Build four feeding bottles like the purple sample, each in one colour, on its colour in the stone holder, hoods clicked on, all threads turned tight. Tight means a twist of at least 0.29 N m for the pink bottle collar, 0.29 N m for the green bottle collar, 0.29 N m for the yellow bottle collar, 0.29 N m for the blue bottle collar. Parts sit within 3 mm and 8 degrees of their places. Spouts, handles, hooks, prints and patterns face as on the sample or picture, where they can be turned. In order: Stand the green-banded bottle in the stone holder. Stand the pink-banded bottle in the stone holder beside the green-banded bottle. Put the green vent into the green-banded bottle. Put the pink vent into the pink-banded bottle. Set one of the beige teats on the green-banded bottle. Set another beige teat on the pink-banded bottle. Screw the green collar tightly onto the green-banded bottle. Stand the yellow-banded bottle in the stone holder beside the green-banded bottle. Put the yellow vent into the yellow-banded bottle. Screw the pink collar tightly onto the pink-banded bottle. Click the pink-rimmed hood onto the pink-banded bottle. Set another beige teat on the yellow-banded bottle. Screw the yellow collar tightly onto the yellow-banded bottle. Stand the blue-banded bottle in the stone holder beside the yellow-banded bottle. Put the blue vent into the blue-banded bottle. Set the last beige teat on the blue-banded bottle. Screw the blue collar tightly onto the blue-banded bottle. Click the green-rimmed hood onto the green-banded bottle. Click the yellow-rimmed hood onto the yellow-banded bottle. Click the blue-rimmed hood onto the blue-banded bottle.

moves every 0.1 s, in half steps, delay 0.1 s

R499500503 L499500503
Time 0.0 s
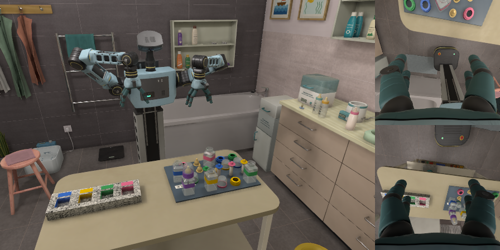C526 R430607544500600500591500540112t519434631i519566631m481566631r481434631e357556569 L517614559500600500409500460112t519566631i519434631m481434631r481566631e551572626

L504500505500498500500
L513500510500496500500
L527498519500490500500
L544498527500486500500
L568498543500476500500
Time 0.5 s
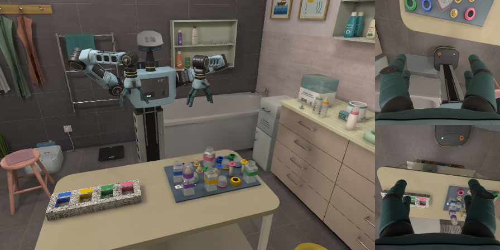C526 R430608544500600500591500540112t519434631i519566631m481566631r481434631e357556568 L518614560500600500409500458112t519566631i519434631m481434631r481566631e552573627

L593498556500468500500
L614498569500460500500
L624500574500458500500e535532589
L628500578502456499500e529534590
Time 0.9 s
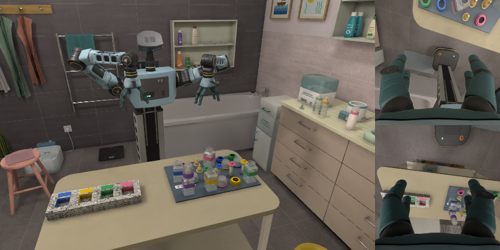C526 R430608544500600500591500540112t519434631i519566631m481566631r481434631e357556568 L531614567500600500417499445112t519566631i519434631m481434631r481566631e558576637

L630500578501456497500e522536584
L616500570502460499500e517534571
R498498501 L598500558501466497500
L572500543502474499500
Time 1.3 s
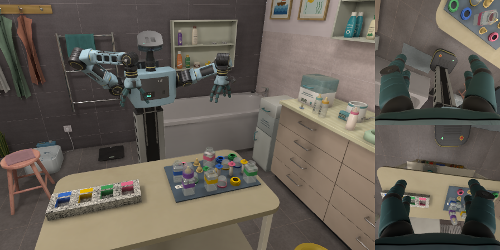C526 R430608544500600500591500540112t519434631i519566631m481566631r481434631e357556568 L551614579499600499432499427112t519566631i519434631m481434631r481566631e562582651

L550500531501482497500
L530498520501488497500
hold
hold
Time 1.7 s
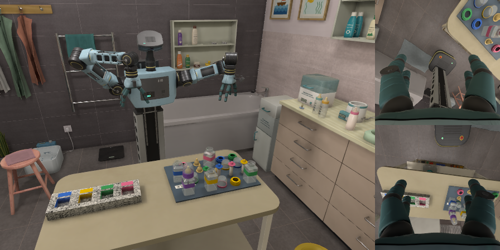C526 R430607544500600500591500540112t519434631i519566631m481566631r481434631e357556568 L561614585500600500441500419112t519566631i519434631m481434631r481566631e563585657

hold
L499498503500500500500
hold
B501501501
B505505504
